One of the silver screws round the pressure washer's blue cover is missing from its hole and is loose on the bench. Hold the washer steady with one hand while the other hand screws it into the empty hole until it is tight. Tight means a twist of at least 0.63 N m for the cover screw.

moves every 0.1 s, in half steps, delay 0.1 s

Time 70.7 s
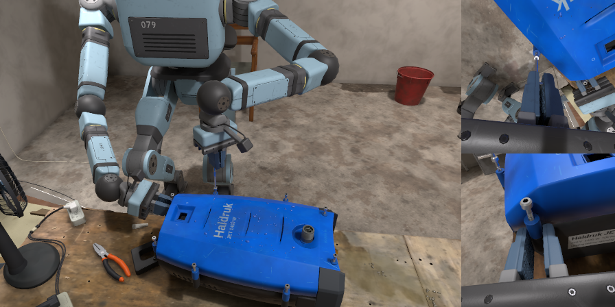C535 R458663411595527483483500402015e372636509 L487628415500600499407500463004e562589481

L491502501502584501520
L497502501503542499500
hold
hold
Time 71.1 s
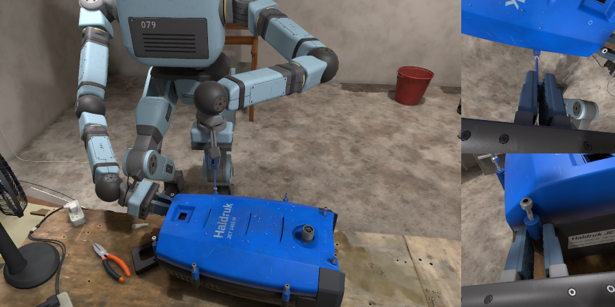C535 R458663411595527483483500402015e372636509 L486628415500600500400500509024e561588481

L497500501500474500529
L498500499500426500500
L500500500500394500500e495520502
L500500500500384500500
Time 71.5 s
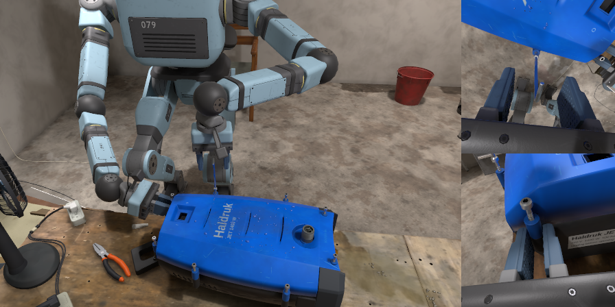C535 R458663411595527483483500402015e372636509 L486628415500600500404500473053e561590481

L500500500500384500500
L500500500500384500500
L500498500500384500500
L500500500500384500500
